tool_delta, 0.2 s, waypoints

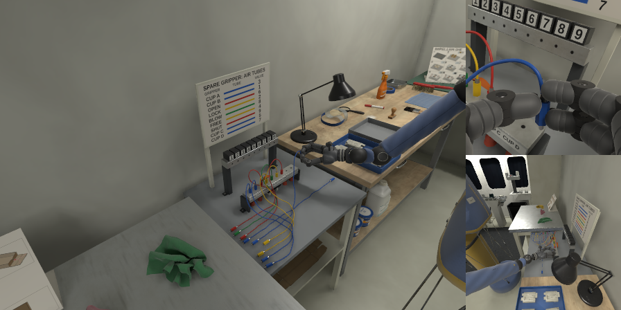R 293 769 1157, -91 16 39, 36 -18 91, 1, tips 0 -14 159, 15 7 161, -15 13 161. Base. Camera 941, -4 54 84, 100 7 0

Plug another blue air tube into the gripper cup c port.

R484462553492511517499t500513492i500489493m500489494 B500500500
